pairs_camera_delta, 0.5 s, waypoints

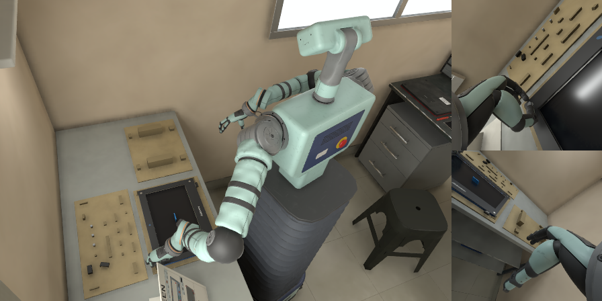R 29 -84 1459, -12 67 73, -99 -3 -14, 81, tips 13 -10 103, 18 89 104, 3 89 106. L -237 399 1195, -10 67 73, 93 -20 31, 5, tips 15 -26 90, 15 -51 92, 5 -36 58. Base. Camera 2005, 9 -67 -73

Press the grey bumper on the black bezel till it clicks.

R: position x=+0 y=+0 z=+0 thumb thumb_x=+0 thumb_y=+0 thumb_z=+0 index index_x=+0 index_y=+0 index_z=+0 middle middle_x=+1 middle_y=-1 middle_z=+1 | L: position x=-4 y=-7 z=-7 grip=+1 thumb thumb_x=+0 thumb_y=+1 thumb_z=+0 index index_x=-1 index_y=-2 index_z=+0 middle middle_x=+0 middle_y=+0 middle_z=+4 | base forward=+0 left=+0 turn_left=+0.0
